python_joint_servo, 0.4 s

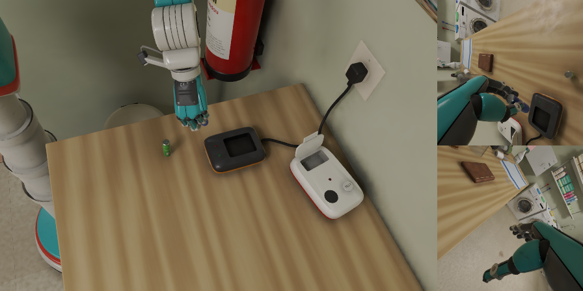R joints 106 8 -93 109 -115 92 -79, 317 58 252, 0 0 -100, 100 0 0, 63, tips 10 -8 81, 14 69 82, 3 70 83, -8 70 80, -19 69 68. L joints 43 112 -63 119 83 -40 -9, 236 367 172, -14 32 -94, -91 33 25, 8, tips 11 -22 82, 14 -40 83, 1 -40 83, -7 -27 44, -14 -26 40. Torso joints 455. Camera 570 260 678, -45 22 -86, 33 94 7
right.servo_j([1.845, 0.143, -1.624, 1.903, -1.999, 1.601, -1.377])
right.gripper.move(0.063)
right.move_thumb(0.010, -0.008, 0.081)
right.move_index(0.014, 0.069, 0.082)
right.move_middle(0.003, 0.070, 0.083)
right.move_ring(-0.008, 0.070, 0.080)
right.move_little(-0.019, 0.069, 0.068)
left.servo_j([0.754, 1.953, -1.101, 2.080, 1.453, -0.697, -0.150])
left.gripper.move(0.008)
left.move_thumb(0.011, -0.022, 0.082)
left.move_index(0.014, -0.040, 0.083)
left.move_middle(0.001, -0.040, 0.083)
left.move_ring(-0.007, -0.027, 0.044)
left.move_little(-0.014, -0.026, 0.040)
torso.move(0.455)

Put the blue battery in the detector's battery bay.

right.servo_j([1.845, 0.144, -1.623, 1.905, -1.999, 1.602, -1.376])
left.servo_j([0.707, 1.724, -1.056, 1.707, 0.980, -0.761, 0.209])
left.gripper.move(0.000)
left.move_thumb(0.010, -0.030, 0.080)
left.move_index(0.013, -0.040, 0.082)
left.move_middle(0.002, -0.034, 0.081)
left.move_ring(-0.006, -0.027, 0.043)
